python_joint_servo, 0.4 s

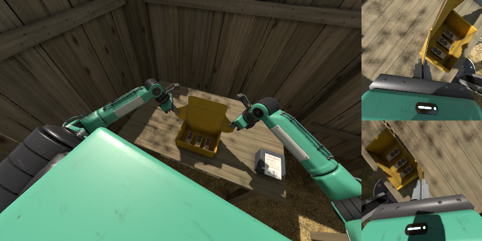R joints 54 21 -65 94 60 -79 -10, 595 13 992, 12 35 -93, 95 -31 1, 2. L joints 13 49 -18 109 66 -74 -28, 546 315 969, 29 -41 -86, -81 -58 0, 2. Torso joints 785. Base. Camera 119 39 1568, 51 30 -80, 51 -86 0
right.servo_j([0.936, 0.367, -1.131, 1.644, 1.041, -1.383, -0.169])
right.gripper.move(0.002)
left.servo_j([0.223, 0.859, -0.311, 1.908, 1.146, -1.297, -0.495])
left.gripper.move(0.002)
torso.move(0.785)
base.move(0.000, 0.000, 0.000)

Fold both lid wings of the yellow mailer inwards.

right.servo_j([0.865, 0.338, -1.132, 1.772, 0.775, -1.449, 0.354])
right.gripper.move(0.000)
left.servo_j([0.099, 0.781, -0.276, 2.092, 0.784, -1.296, 0.032])
left.gripper.move(0.000)
